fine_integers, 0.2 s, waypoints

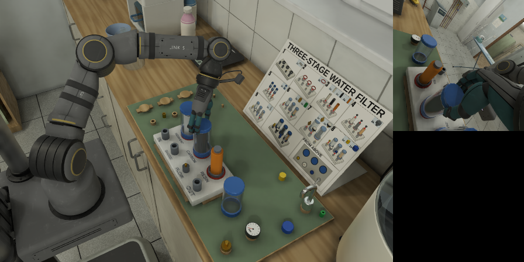R 444 2 167, 0 -1 -100, -85 -52 0, 48, tips 12 8 105, 18 69 105, 3 69 105. Base. Camera 133 -571 822, 32 61 -72, 89 -46 -1
44360,154,16677,27380,-15297,67,4841,1200,797,10468,1755,6942,10528,330,6854,10518,0,0,0

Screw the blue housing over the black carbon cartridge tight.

44320,160,16650,26166,-17440,67,3335,1525,2695,10271,1696,6039,10441,352,6644,10502,-3,-1,0
